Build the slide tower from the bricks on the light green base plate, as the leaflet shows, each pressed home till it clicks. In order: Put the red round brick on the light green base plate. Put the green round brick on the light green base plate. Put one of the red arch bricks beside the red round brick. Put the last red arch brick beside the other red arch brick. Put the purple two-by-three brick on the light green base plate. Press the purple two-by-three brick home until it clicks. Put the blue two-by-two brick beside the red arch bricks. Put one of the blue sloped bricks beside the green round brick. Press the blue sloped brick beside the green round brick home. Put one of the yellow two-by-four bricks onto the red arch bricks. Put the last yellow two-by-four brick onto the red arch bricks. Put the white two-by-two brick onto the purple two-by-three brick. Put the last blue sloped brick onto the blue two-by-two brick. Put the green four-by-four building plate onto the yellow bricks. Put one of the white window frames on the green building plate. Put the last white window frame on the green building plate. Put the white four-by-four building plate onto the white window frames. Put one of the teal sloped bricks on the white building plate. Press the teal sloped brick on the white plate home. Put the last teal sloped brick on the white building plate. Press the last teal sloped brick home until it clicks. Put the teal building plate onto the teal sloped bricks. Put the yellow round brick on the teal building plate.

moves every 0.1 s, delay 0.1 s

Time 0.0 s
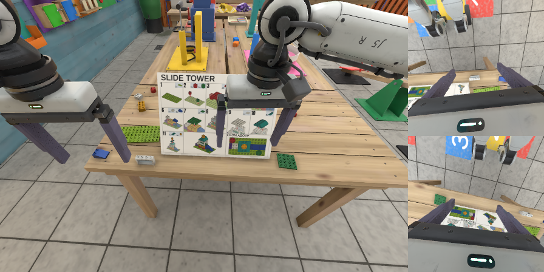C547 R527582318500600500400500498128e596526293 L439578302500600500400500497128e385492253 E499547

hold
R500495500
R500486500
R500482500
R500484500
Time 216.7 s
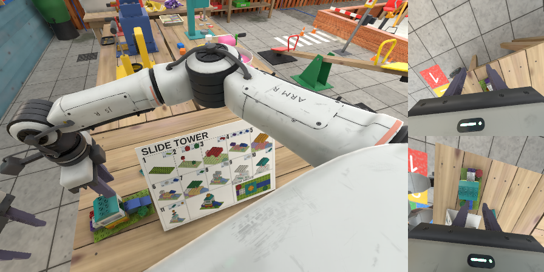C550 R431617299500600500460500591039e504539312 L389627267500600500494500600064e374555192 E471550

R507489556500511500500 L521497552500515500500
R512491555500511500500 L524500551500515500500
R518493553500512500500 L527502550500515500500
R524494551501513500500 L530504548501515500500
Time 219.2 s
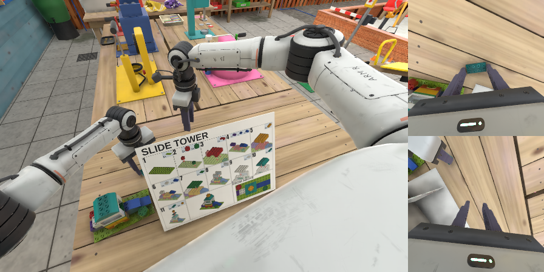C550 R485620360500600500521500598039e553539331 L441650331500600500566500575064e420568260 E471550

L500506500
hold
hold
L500500500500500500460
L500500500500500500460
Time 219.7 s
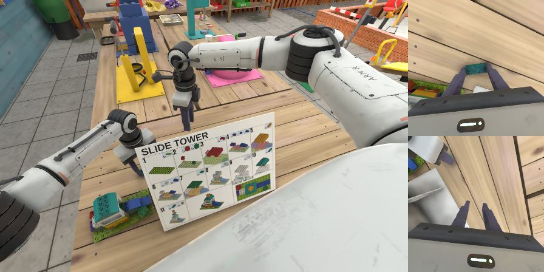C550 R485620360500600500521500598039e553539331 L442652331500600500566500575064e421569260 E471550

L500500500500500500460
L500500500500500500460
L500500500500500500490
L500500500500500500490
L500500500500500500490
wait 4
L496485499500498500500
L490470498500496500500
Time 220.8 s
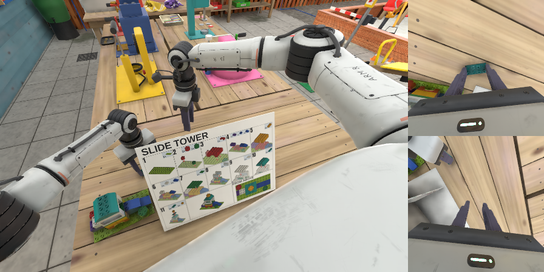C550 R485620360500600500521500598039e553539331 L441652331500600500566500575057e421569260 E471550

L477463494500490499500e471484492
L465462488500484499500
L457464482499479500500
L457467476499474500500
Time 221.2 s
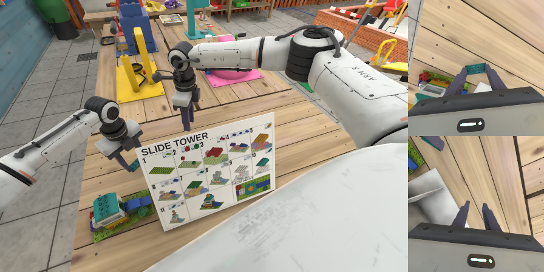C550 R485620360500600500521500598039e553539331 L432637328500600501554499584057e409564256 E471550

L464469468499469500500
L472470460499466500500
L488475452499465500500
L504480448499465500500e474500464
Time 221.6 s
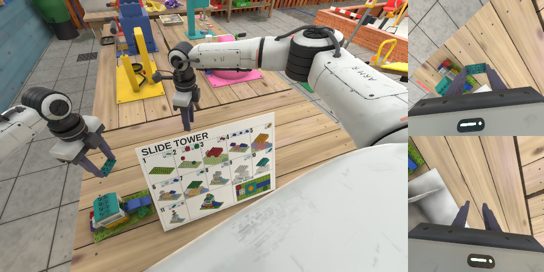C550 R485620360500600500521500598039e553539331 L416623314500600501511499599057e393561243 E471550

L517488450499469500500
R500500500 L524494455498474499500
L524501464498481499500
L520507474499487499500
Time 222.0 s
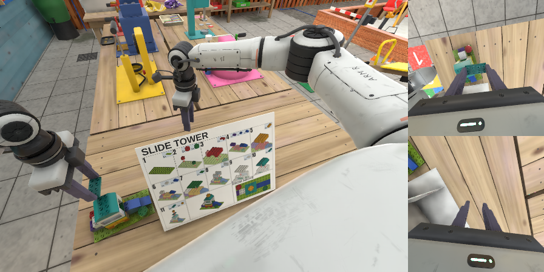C550 R485620360500600500521500598039e553539331 L421616293499600501465499594057e384562229 E471550

L513511486499493499500
L505512495
L501508500
hold
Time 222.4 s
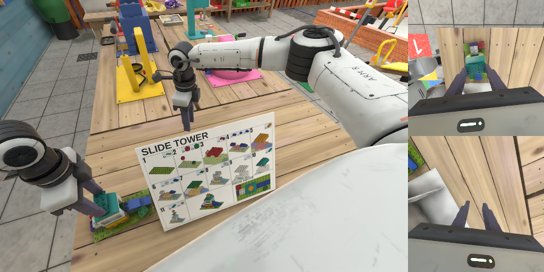C550 R485620360500600500521500598039e553539331 L427620286500600500453500588057e384566226 E471550

hold
hold
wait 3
L500502500
L500504500500499500500
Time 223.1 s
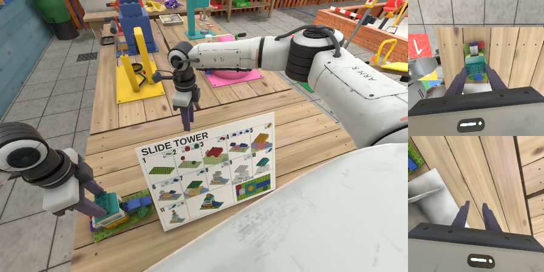C550 R485620360500600500521500598039e553539331 L427621286500600500454500589057e384566225 E471550

L500505499
L500505499
L500510498
L500517497
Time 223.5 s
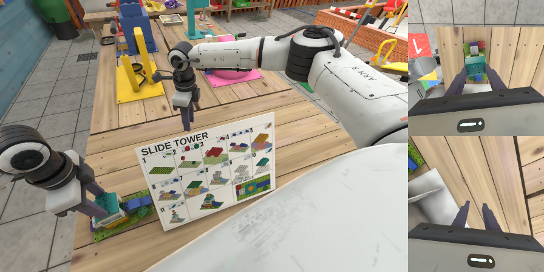C550 R485620360500600500521500598039e552539331 L427622286500600500453500588057e384567225 E471550

L500516497
hold
hold
L500508498
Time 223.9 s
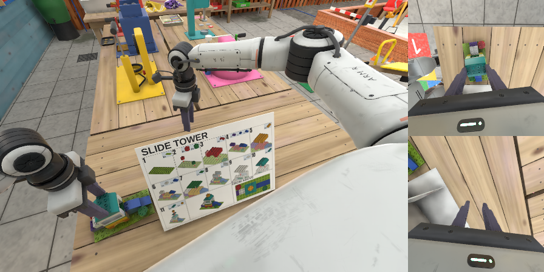C550 R485620360500600500521500598039e552539332 L426624286500600501453499588057e384567225 E471550

L500502499499500500510
L500501499499500500505
hold
hold
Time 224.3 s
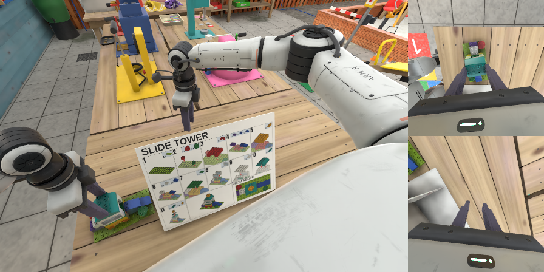C550 R485620360500600500521500598039e553539331 L427623286500600501453499588059e384567225 E471550

L500501500
hold
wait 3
R510504508500498501506 L500497500
R522508517500496502500e517500500 L498493500500499500500
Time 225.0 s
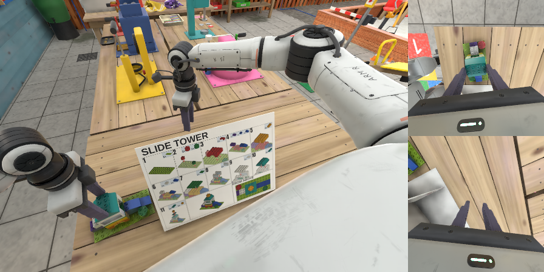C550 R485620360500600500521500598039e553539331 L427623286500600500453500588062e384567225 E471550

R534510523500494503500 L486492496500493500500
R542509526501492504500 L472495491500487500500
R547510525501491504500 L460502486500481500500
R549509522500491504500 L453508484500477500500
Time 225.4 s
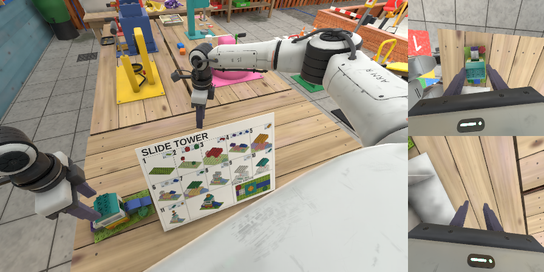C550 R498624369496600500513500599045e564540331 L421621284500600500444500583062e382565220 E471550

R550509518500491504500 L449513482500476500500
R551509514500490504500 L450516483500476500500
R552511509500490504500 L455518485500478500500
R553511505500491504500 L461519487500482501500
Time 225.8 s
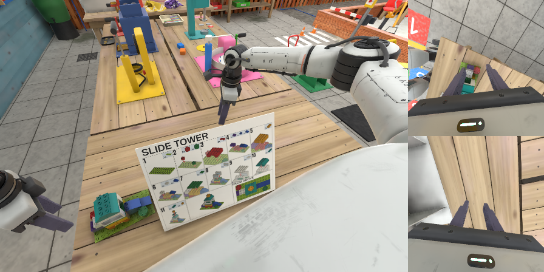C550 R521628378489599499498500600045e580543327 L399626276501600500418500558062e377564205 E471550

R553512501500491504500 L471519490500486501500
R552514497500491504500 L480518493500490500500
R547516494500492503500 L489516496
R541516493499493503500 L497512499500499501500
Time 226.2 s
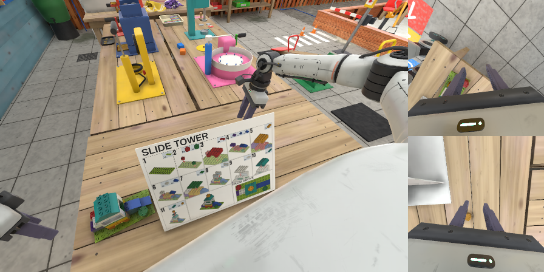C550 R544634378483598497484500599045e594545320 L386635272501600500408501538062e376564197 E471550

R531517493499495502500 L500506500
R521519495500497501500
R510516497
R502512499
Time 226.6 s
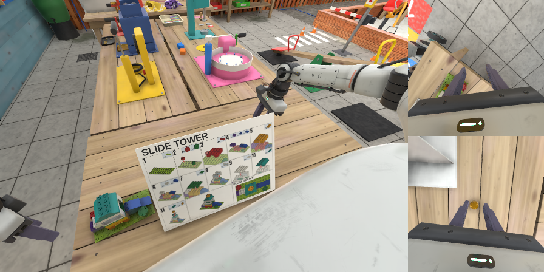C550 R558641376480598495476500597045e601547316 L385638271500600500407500537062e377565197 E471550

hold
R500502500
hold
hold
hold
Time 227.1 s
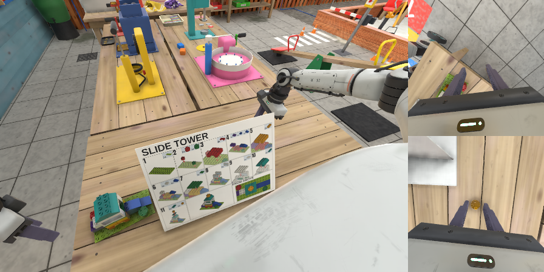C550 R559644375480598495476500597045e600548316 L385638271500600500407500537062e377565197 E471550

R501502500
R502505500
R501514500
R500520500
R500516500
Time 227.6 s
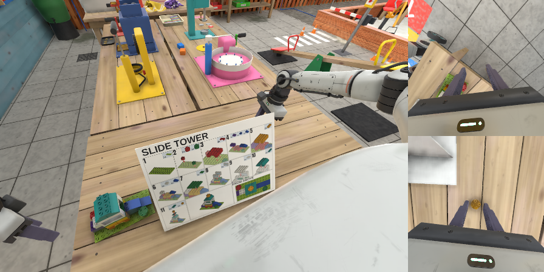C550 R559647375480598495476500597045e599549316 L385638271500600500407500537062e377565197 E471550

R500508500
hold
hold
R500500500500500500460
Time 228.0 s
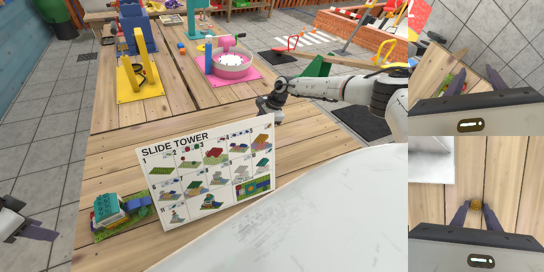C550 R559652375480598495476500597045e598551317 L385638271500600500407500537062e377565197 E471550

R500500500500500500460
R500500500500500500460
hold
R500500500500500500460
R500500500500500500490
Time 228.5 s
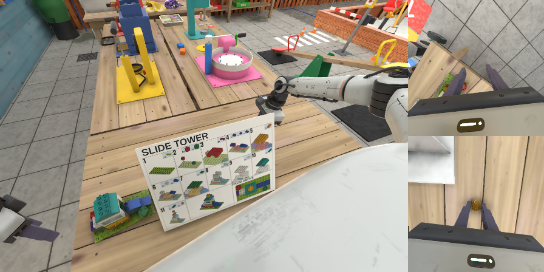C550 R559652375480598495476500597031e598551317 L385638271500600500407500537062e377565197 E471550

R500500500500500500490
R500500500500500500490
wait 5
R491491502
R479482504e494491507
R462479504
R449481502499499500500
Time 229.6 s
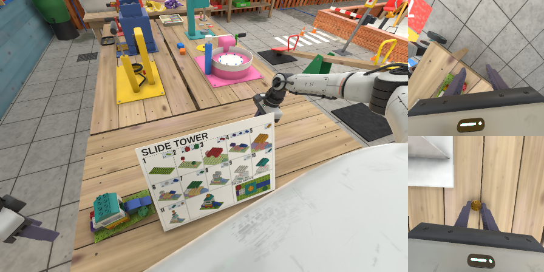C550 R555648376480598496476499597031e597549318 L385637271500600500407500537062e377564197 E471550

R444482498
R444482495500499500500
R445481492
R445481489500498501500
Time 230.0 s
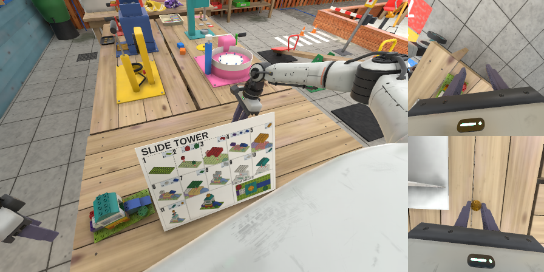C550 R532639376480598495475500597031e588547323 L385637271500600500407500537062e377564197 E471550

R446480488500497501500
R447479486
R447478484500497500500
R447479482500496500500e469491508
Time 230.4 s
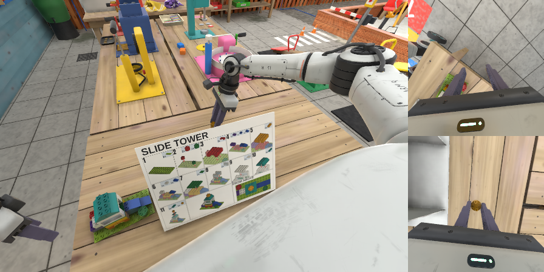C550 R508630370480598494473500596031e577545328 L385637271500600500407500537062e377564197 E471550

R448479480500496500500e468489507
R449479478500496500500e467490506 L500501500e499498500
R450479476500495501500e467492504
R451479475500493501500
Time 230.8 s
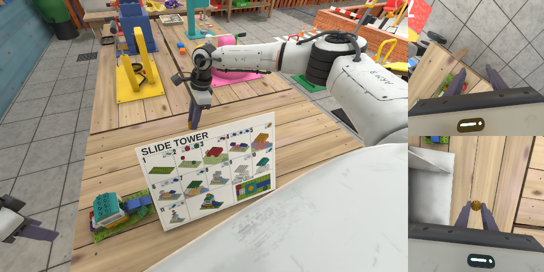C550 R485621361481598493467500594031e562541331 L385637271500600500407500537062e377564197 E471550

R452480473500492500500
R452480472500492500500
R453481470500492500500
R454482467500491501500
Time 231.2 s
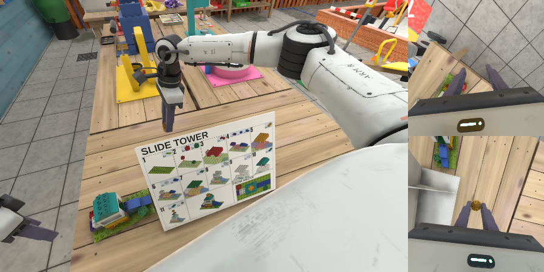C550 R463611350482598491456500590031e546537331 L385637271500600500407500537062e376564197 E471550

R456483464500490501500
R458484462500489501500
R460486459500488500500
R462489456500488500500
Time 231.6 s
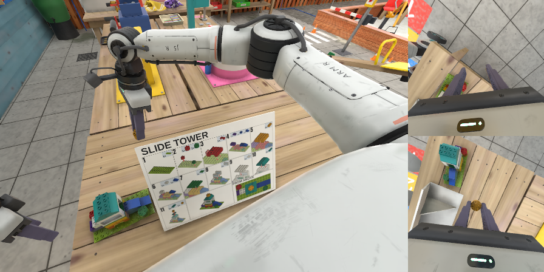C550 R444604334483598488443500582031e529534327 L385637271500600500407500537062e376564197 E471550

R466493453500488500500
R470497450500487501500
R477504447500487501500
R485511446500488500500
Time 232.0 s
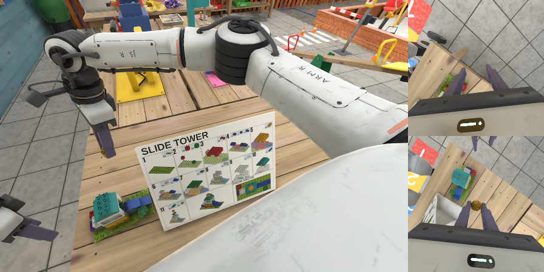C550 R428601313485598485428500570031e513533319 L385637271500600500407500537062e376564197 E471550

R495519450500490500500e486505491
R503525457499491500500
R506527469499493500500
R507526481499495500500
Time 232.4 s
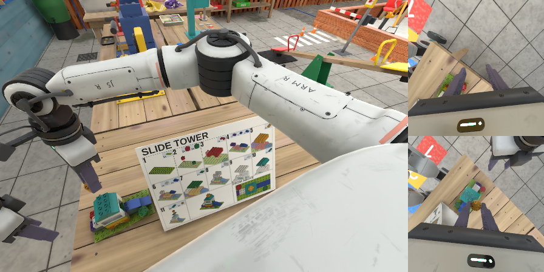C550 R425609292488598483418500557031e507536315 L385638271500600500407500537062e377564197 E471550

R504520491
R502514498500499500500
R500507500
R500502500
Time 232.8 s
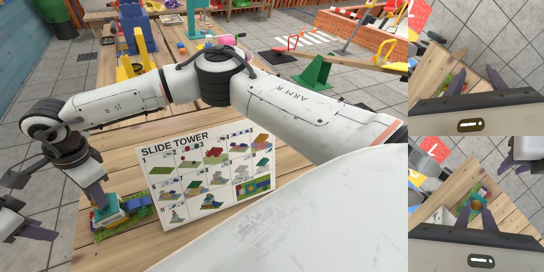C550 R427618286489598482415500553031e507541315 L385638271500600500407500537062e377564197 E471550

R500500500
hold
hold
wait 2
R500502500
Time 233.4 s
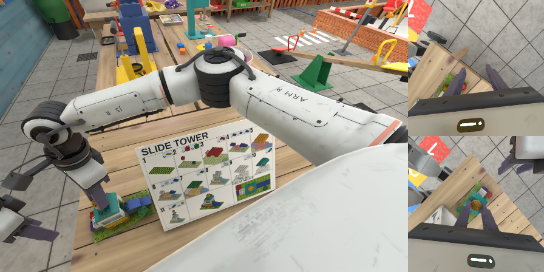C550 R427619286489598482415500553031e507541315 L385638271500600500407500537062e377564197 E471550

R500504501
R500505501
R500505500
R502509500
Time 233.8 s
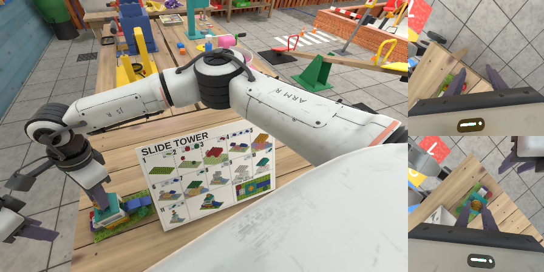C550 R427620286489598482415500553031e507542315 L385638271500600500407500537062e377564197 E471550

R503513500
R503514500
hold
hold
R502506500
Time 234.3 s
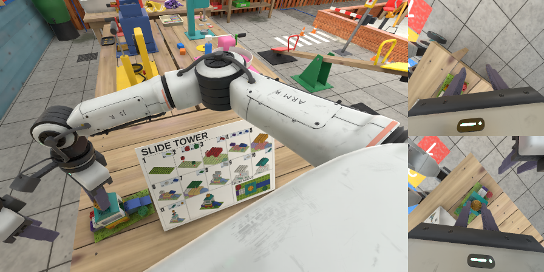C550 R427621287488598482415499553031e507543315 L385638271500600500407500537062e376564197 E471550

R501502500500500498510
R501501500500500499507
hold
hold
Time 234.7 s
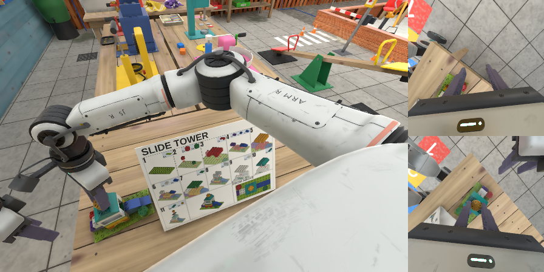C550 R427621286488598482415499553034e507543315 L385638271500600500407500537062e377564197 E471550

hold
R500499500
hold
hold
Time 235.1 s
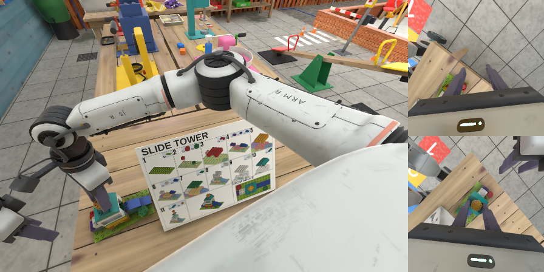C550 R427621286489598482415500553038e507543315 L385637271500600500407500537062e377564197 E471550

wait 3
R500490500
R502479499
R516473493502495499500
R532472487503490498540
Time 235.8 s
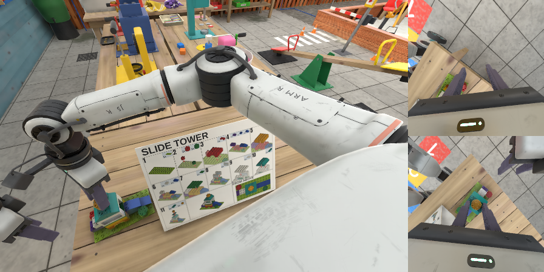C550 R428617286489598482415500553038e508540315 L385638271500600500407500537062e377564197 E471550

R546475486504486498540
R553479488504483498540
R557482493505481497540
R559485500505480497533
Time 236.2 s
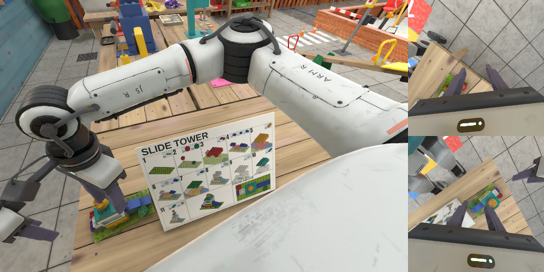C550 R446606281493599487406499535062e517531322 L385638271500600500407500537062e376564197 E471550

R559487509505480498500
R558489516505481498500e545486513
R553492522505482498500
R546495526505483498500
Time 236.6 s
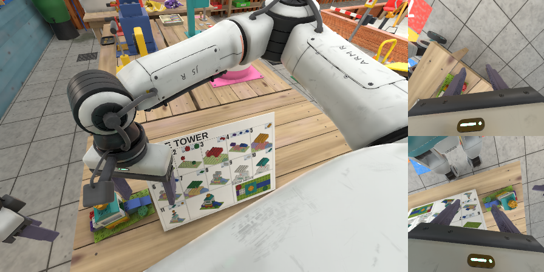C550 R471600284498600494400498507095e535525328 L385638271500600500407500537062e376564197 E471550

R534501522504487499500
R522505516502492499500
R511505508
hold
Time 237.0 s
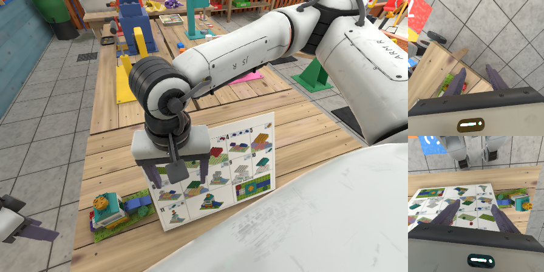C550 R486599293499600499401499487095e551525330 L385638271500600500407500537062e376564197 E471550

hold
R500500500501500500500
hold
hold
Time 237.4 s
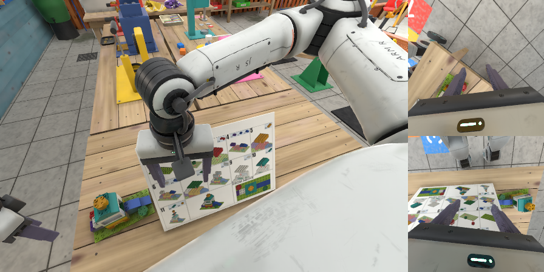C550 R487600293500600500401500486095e552525330 L385638271500600500407500537062e377564197 E471550

hold
hold
hold
hold
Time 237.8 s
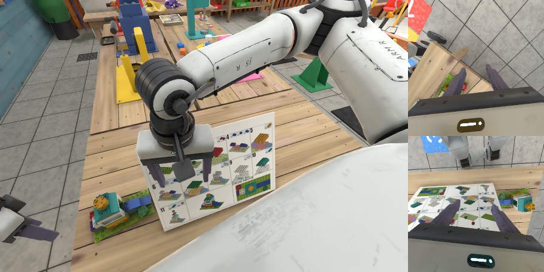C550 R487600293500600500401500486095e552525330 L385638271500600500407500537062e377564197 E471550

hold
hold
hold
hold
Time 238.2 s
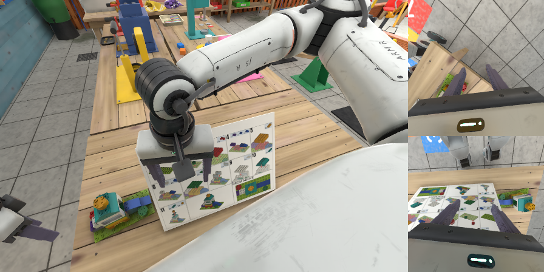C550 R487600293500600500401500486095e552525330 L385638271500600500407500537062e377564197 E471550

done
